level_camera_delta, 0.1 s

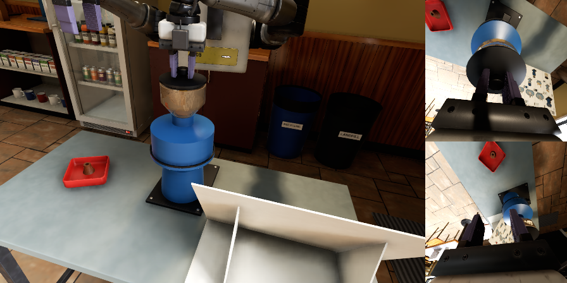R -272 92 572, 0 100 0, 45 0 89, 50. L -58 174 567, 0 100 -1, 100 0 -4, 27. Camera 552, 3 54 84, 100 -6 0

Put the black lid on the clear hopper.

R500500500 L500507500500500500492
